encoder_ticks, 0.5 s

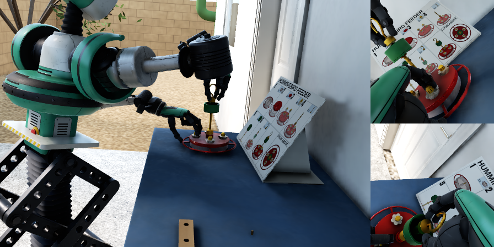R joints 141 73 -120 128 73 -71 62, 476 -241 194, 1 0 -100, 100 -6 1, 25, tips 13 27 124, 24 65 125, 6 67 126, -10 43 56, -22 42 51. L joints 46 21 -66 110 25 -38 19, 429 -178 39, 26 -45 -86, -41 75 -52, 57, tips 15 -13 124, 24 -84 125, 7 -87 125, -10 -43 56, -22 -42 51. Torso joints 215. Base. Camera -546 -1076 463, 70 66 -27, 70 -71 7
3656,2874,681,3508,2882,1239,2748,25,13,27,124,24,65,125,6,67,126,-10,43,56,-22,42,51,2575,2281,1293,3304,2333,1615,2262,57,15,-13,124,24,-84,125,7,-87,125,-10,-43,56,-22,-42,51,215,0,0,2048

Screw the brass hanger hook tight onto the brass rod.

3580,2911,717,3313,3364,1388,1793,25,14,27,124,24,66,125,6,68,126,-10,41,60,-21,40,55,2568,2280,1289,3292,2329,1624,2261,43,19,-30,122,21,-70,124,9,-74,123,-10,-43,56,-21,-41,51,215,0,0,2048
